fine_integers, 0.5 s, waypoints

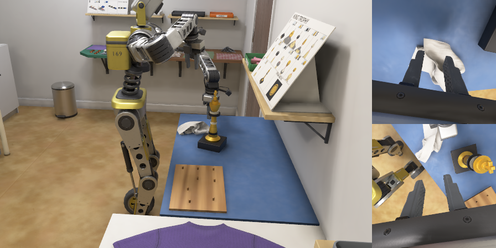R 288 -204 372, 10 18 -98, 88 -48 0, 31. L 395 -114 90, 0 0 -100, -45 -89 0, 31. Base. Camera 204 -1715 751, 4 91 -41, 100 -3 2
28828,-20420,37193,-26030,-15345,-2712,3100,39523,-11391,8991,30552,-7314,-18,3131,0,0,0

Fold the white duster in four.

28832,-20407,37190,-26026,-15339,-2713,3099,38769,-11508,1913,30529,-7310,14,3131,0,-1,5
